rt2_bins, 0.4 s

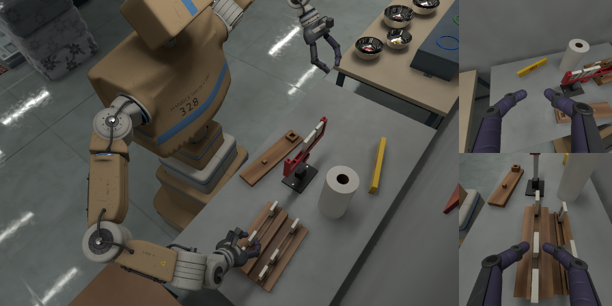R 434 -274 764, 6 71 -71, 100 -8 0, 21, tips 0 -18 146, 0 19 146. L 421 297 982, 66 -25 -71, -35 -94 0, 28, tips 0 23 146, 0 -22 146. Base. Camera 625 -515 1706, -36 42 -83, 84 53 -10

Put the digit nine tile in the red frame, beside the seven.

0 128 134 119 128 128 128 243 128 133 128 128 123 128 128 128 128 128 128 128 198 128 128 128 128 128 128 128 128 128
